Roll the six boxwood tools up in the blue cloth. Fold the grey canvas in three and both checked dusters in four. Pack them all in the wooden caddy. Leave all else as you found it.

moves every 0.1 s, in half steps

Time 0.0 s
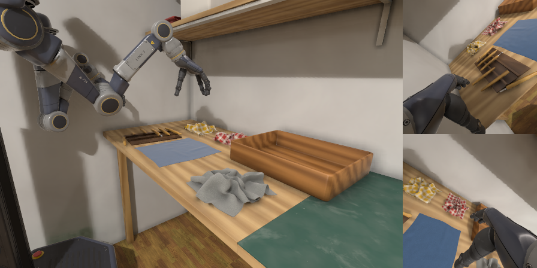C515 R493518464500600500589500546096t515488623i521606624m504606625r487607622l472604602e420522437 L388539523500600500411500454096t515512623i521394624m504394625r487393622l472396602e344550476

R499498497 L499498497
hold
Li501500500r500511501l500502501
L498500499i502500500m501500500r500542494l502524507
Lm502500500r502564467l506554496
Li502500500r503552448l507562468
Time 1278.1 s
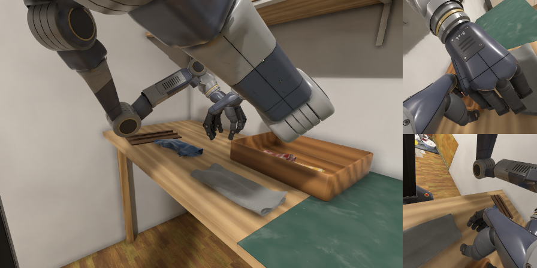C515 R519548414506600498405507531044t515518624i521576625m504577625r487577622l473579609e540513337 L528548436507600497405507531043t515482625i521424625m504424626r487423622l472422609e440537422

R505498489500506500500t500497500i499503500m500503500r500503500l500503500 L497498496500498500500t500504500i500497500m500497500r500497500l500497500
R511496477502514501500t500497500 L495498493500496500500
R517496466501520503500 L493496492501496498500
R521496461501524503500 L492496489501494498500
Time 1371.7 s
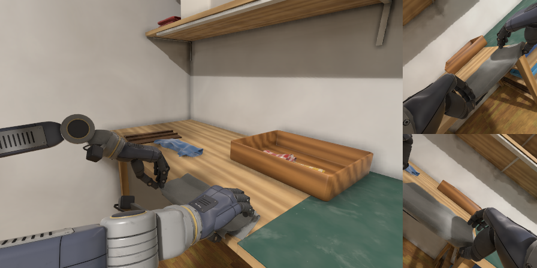C515 R517574347541579544555439557056t515512625i521582625m504583625r487581622l472583609e420542264 L475573382528595511412531464000t516459622i521446624m504446624r487449622l473447609e373542326

R494494495497500501500i500495500m500495500
R495496496497500501500t500504500m500495500
R495496496499500502500t500503500i500498500m500499500r500495500l500495500
R495496496499500502500t500508499i500496500m500498500r500495500e496498498
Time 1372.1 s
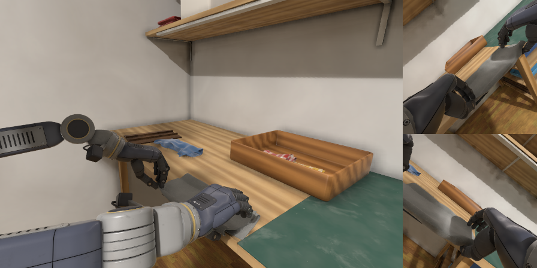C515 R516574346540581543556441558047t515516625i521577625m504578625r487577622l472578610e418541266 L475573382528595511412531464000t516459622i521446624m504446624r487449622l473447609e373542326

R495498496499500502500t500506500i500495500m500495500r500494500e500498496
R495500496496500503500i500495500r500494500l500496500e498498499
Rt500503500i500495500m500495500l500496500e497500501
R497500496497500501500t500504500i500495500m500495500l500496500
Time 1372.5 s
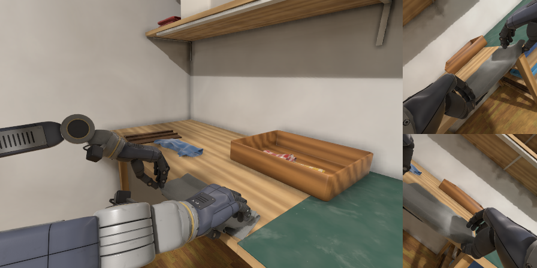C515 R515574345539582542557443559035t515522624i521571625m504573625r487569622l472573610e418541266 L475573382528595511412531464000t516459622i521446624m504446624r487449622l473447609e373542326

R495500496t500508500i500492500m500491500r500495500l500493500e499498497
R495500497499500502500t500506500i500495500m500494500l500495500e500498496
R495500496t500504499i500497499m500499499r500494500l500494500
R495500496t500502500i500497500m500497500
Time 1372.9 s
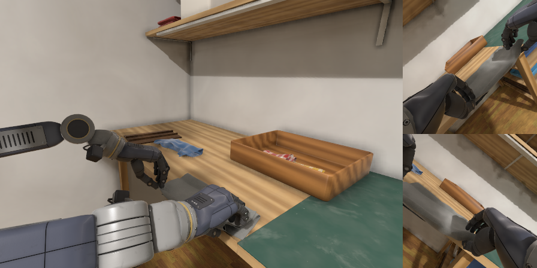C515 R515574344538583541558444560021t516529624i521565625m504565625r487564622l472567610e417541265 L475573382528595511412531464000t516459622i521446624m504446624r487449622l473447609e373542326

R495502496t499503500i500496500m500495500r500496500l500496500
R495502496m500496500
R495502496t500504500i500495500m500495500r500494500l500494500
R495502496t500504500i500495500m500495500r500494500l500494500
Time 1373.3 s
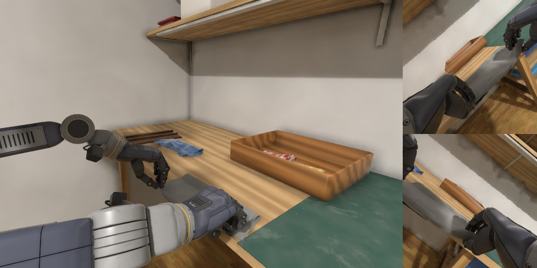C515 R514574344538583541558444560014t515532624i521560625m504561625r487560622l472562610e417540264 L475573382528595511412531464000t516459622i521446624m504446624r487449622l473447609e373542326

R495502496t500504500i500495500r500494500l500494500
R497502496t500504500i500495500m500495500r500494499l500494500
R497502496t500504500i500495500m500495500r500494500l500494500
Rt500505500i500495500m500495500r500494500l500494500
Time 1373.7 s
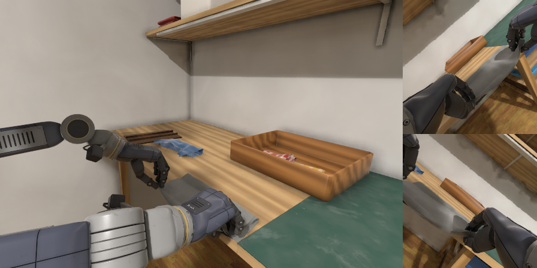C515 R513575343538583541558444560004t515536624i521555626m504555626r487552622l472554610e417540263 L475573382528595511412531464000t516459622i521446624m504446624r487449622l473447609e373542326

R496500498t500505500i500494500m500494500r500495500l500495499
R496502498t500507499i500493498m500494499
Rt500508499i500493498m500493499
Rt501510497i499495498m500496498
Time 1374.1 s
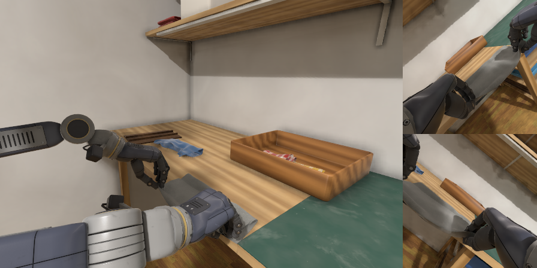C515 R513575343538583541557444560003t515534626i522550626m504553627r487547622l472549609e416540262 L475573382528595511412531464000t516459622i521446624m504446624r487449622l473447609e373542326

Rt501517495i499494497m500495497
Rt501522493i499491496m501493496
hold
hold
Rt501521493
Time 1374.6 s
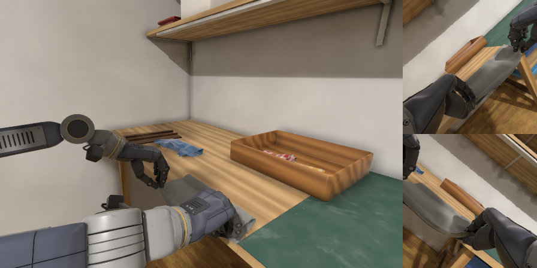C515 R513575343538583541557444560000t515535626i522549625m504552626r487547622l472549609e416540262 L475573382528595511412531464000t516459622i521446624m504446624r487449622l473447609e373542326

hold
hold
hold
hold
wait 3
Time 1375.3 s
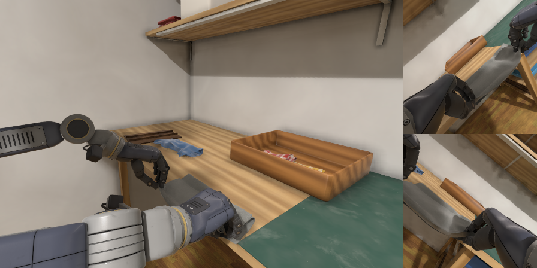C515 R513575343538583541557444560000t515535626i522549625m504552626r487547622l472549609e416540262 L475573382528595511412531464000t516459622i521446624m504446624r487449622l473447609e373542326

Re509504486
Re516506477
Re516506477
R498500499e512504484 L500496500
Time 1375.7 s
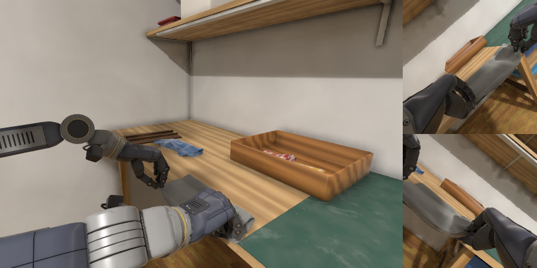C515 R513575343538583541557444560000t515535626i522549625m504552626r487547622l472549609e419541258 L475573382528595511412531464000t516459622i521446624m504446624r487449622l473447609e373542326

R495494496496498503500e504500491 L500490500500498500500
R494488495496496505500e496498498 L498482499
R490484493496496503500 L496476498500496500500
R487480494496496503500 L496472498500496500500
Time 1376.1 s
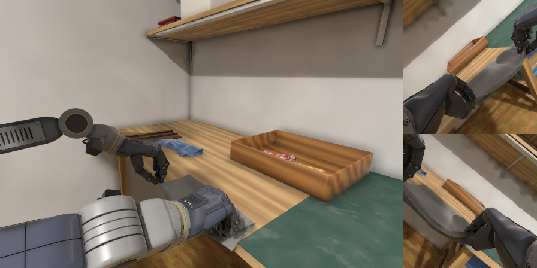C515 R511572342535585539557447563000t515535626i522549625m504551626r487547622l472549609e418540257 L475568382528595512413531462000t516459622i521446624m504446624r487449622l473447609e373542325

R487476494496498505500 L499470497
R488476492495498506500 L499468497500498500500
R487474494492498507500 L497464496
R485472495492498507500 L497460496
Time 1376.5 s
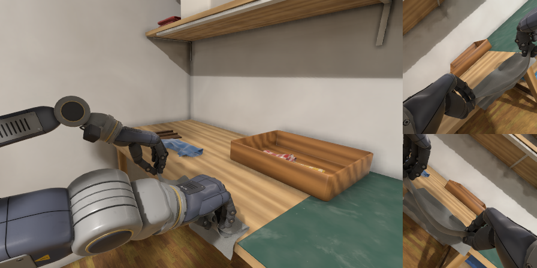C515 R508567340531588536559453566000t515535626i522549625m504551626r487547622l472549609e415539260 L474561381528595513413531461000t516459622i521446624m504446624r487449622l473447609e374543326

R486470493492500507500 L497456496499500502500
R487468494489500508500e500502513 L497454496498500504500
R491466496489500508500e514508509 L499454497498500504500
R495464497491500509500e522514509 L501454498498500504500
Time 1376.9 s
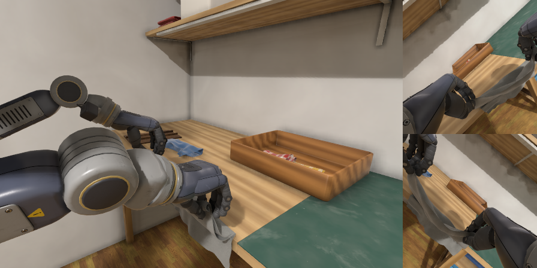C515 R506561339526592530561461569000t515535626i522549625m504551626r487547622l472549609e415539263 L474552381526596512413529461000t516459622i521446624m504446624r487449622l473447609e377545332

R498460499491500509500e531520513 L503452499498500504500
R502456501492500507500 L502450501498500504500
R503456504492500507500 L503450504498500504500
R503458504493500505500 L504456502498502504500
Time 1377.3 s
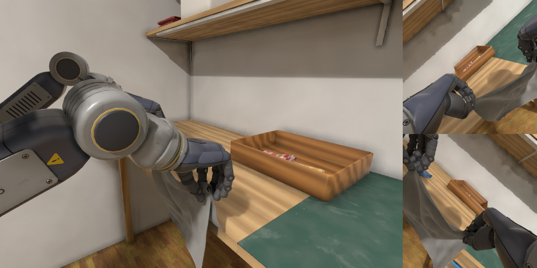C515 R506551339520595523564470571000t515535626i522549625m504551626r487547622l472549609e424544266 L475540381523597511412526460000t516459622i521446624m504446624r487449622l473447609e384550347

R502464501496500505500 L504464500498502504500
R500474500496498505500 L502472501
R498486499
hold
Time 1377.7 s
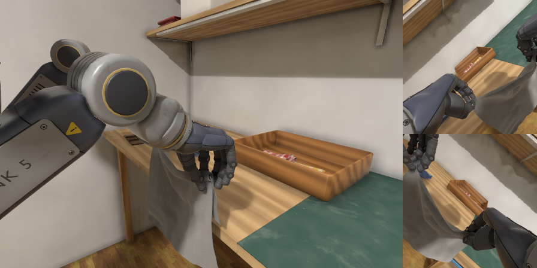C515 R506546339517596521564473572000t515535626i522549625m504551626r487547622l472549609e435548266 L475536382522597510411524461000t516459622i521446624m504446624r487449622l473447609e390551359

hold
hold
hold
hold
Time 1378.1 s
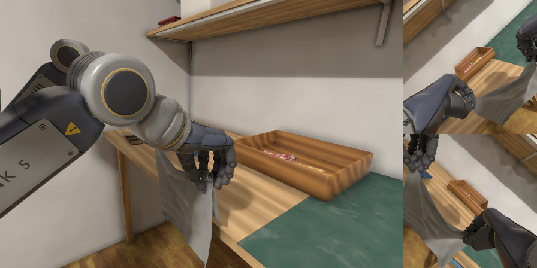C515 R506547339517596521564473572000t515535626i522549625m504551626r487547622l472549609e434548266 L475536382522597510411524461000t516459622i521446624m504446624r487449622l473447609e390551359

R501500498 L500500500
hold
hold
R498500499
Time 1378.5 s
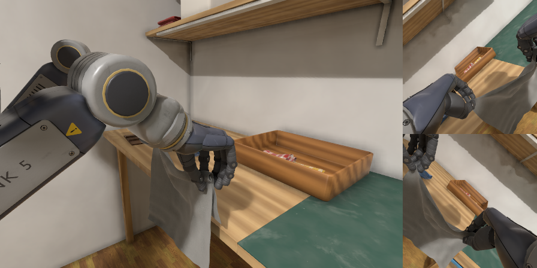C515 R507547339517596521564473572000t515535626i522549625m504551626r487547622l472549609e435548266 L475536382522597510411524461000t516459622i521446624m504446624r487449622l473447609e390551359

hold
hold
hold
hold
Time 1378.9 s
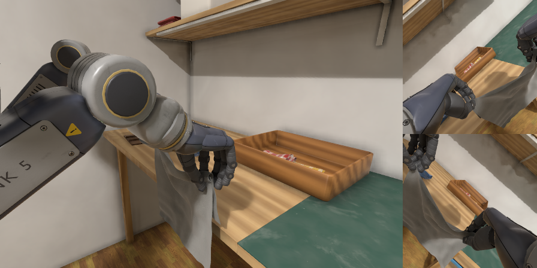C515 R506547339517596521564473572000t515535626i522549625m504551626r487547622l472549609e434548266 L475536382522597510411524461000t516459622i521446624m504446624r487449622l473447609e390551359

hold
hold
hold
hold
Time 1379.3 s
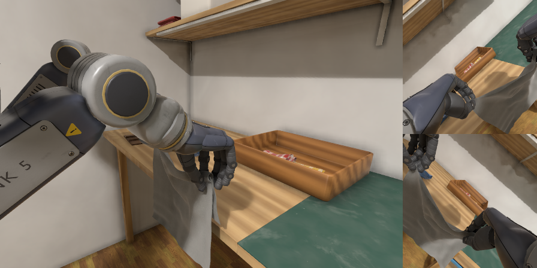C515 R506547339517596521564473572000t515535626i522549625m504551626r487547622l472549609e434548266 L475536382522597510411524461000t516459622i521446624m504446624r487449622l473447609e390551359

hold
hold
hold
hold
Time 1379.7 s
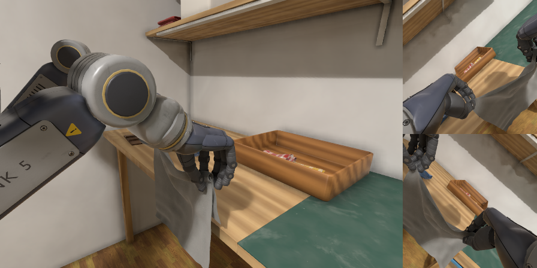C515 R506547339517596521564473572000t515535626i522549625m504551626r487547622l472549609e434548266 L475536382522597510411524461000t516459622i521446624m504446624r487449622l473447609e390551359

hold
hold
hold
hold
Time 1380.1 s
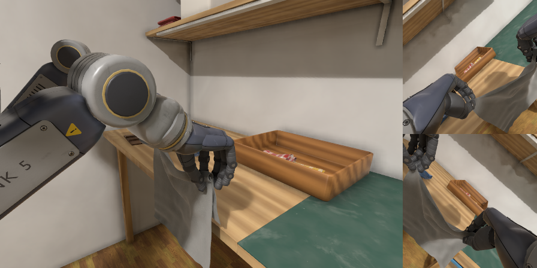C515 R506547339517596521564473572000t515535626i522549625m504551626r487547622l472549609e434548266 L475536382522597510411524461000t516459622i521446624m504446624r487449622l473447609e390551359

hold
hold
hold
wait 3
R509506504 L508508506
